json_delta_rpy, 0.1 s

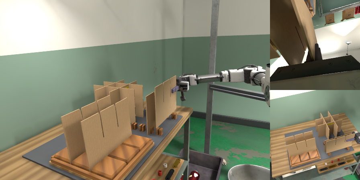R 700 11 176, -17 99 0, -99 -17 1, 3. Base. Camera 204 884 458, 63 -73 -26, -77 -64 -4

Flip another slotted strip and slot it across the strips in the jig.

{"arm": {"position": {"x": -1.9, "y": 0.7, "z": 25.1}, "rotation": {"roll": 1.2, "pitch": 1.8, "yaw": -0.3}, "grip": 0.00}}
